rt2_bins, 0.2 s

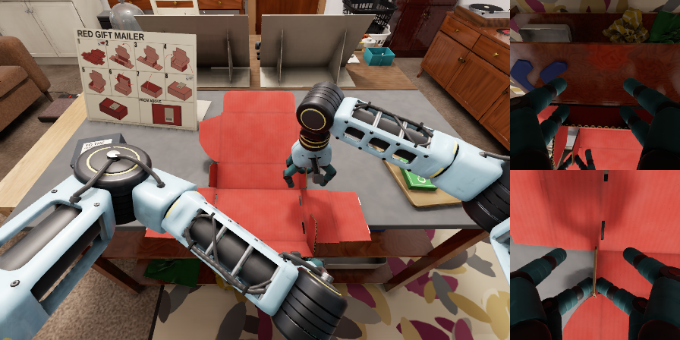R 506 -130 857, 11 -7 -99, -1 100 -7, 62, tips 19 -39 131, 19 39 131, -19 7 125, -19 -7 126. L 292 -74 809, 47 -5 -88, 2 100 -5, 62, tips 19 39 131, 19 -39 131, -19 -39 131, -19 39 131. Base. Head 0 49. Camera 132 -1 1310, 66 0 -75, 0 -100 0

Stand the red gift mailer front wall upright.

0 115 129 125 128 128 128 113 128 128 128 128 128 128 128 128 128 128 128 128 137 128 135 128 119 127 113 128 128 128 128 128 128 128 128 128 128 128 128 128 128 128 128 128
